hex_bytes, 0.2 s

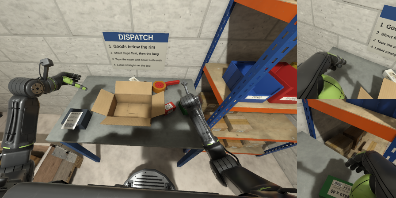R 267 564 449, -11 88 46, 97 0 24, 82, tips 15 -2 125, 21 95 126, 4 95 125, -12 96 122, -28 95 107. L -357 386 441, 56 71 43, 61 0 -79, 96, tips 15 12 123, 21 -106 124, 4 -106 125, -13 -107 122, -28 -104 102. Base. Head 3 50. Camera 1434, 0 76 65, 100 0 0

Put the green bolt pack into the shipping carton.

7C07E592480080080024D800800800800800800800800800800800800800800800800800800800800800000800800800800800800800800800800800800800800800800800800800800
